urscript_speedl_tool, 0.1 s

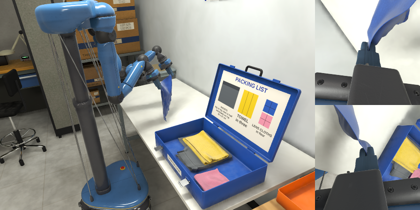R -24 552 1442, 44 90 0, 83 -41 -37, 2. L 75 540 1670, 47 88 -5, -80 45 39, 2. Base. Camera 850, -3 43 90, 100 7 0

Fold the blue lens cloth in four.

speedl(in_tool([0.008, 0.026, -0.020, -0.12, -0.11, 0.05]), a=5) # right
rq_move(255) # right
speedl(in_tool([-0.008, -0.008, 0.005, 0.02, 0.02, -0.01]), a=5) # left
rq_move(246) # left
set_base([0.000, 0.000, 0.00])
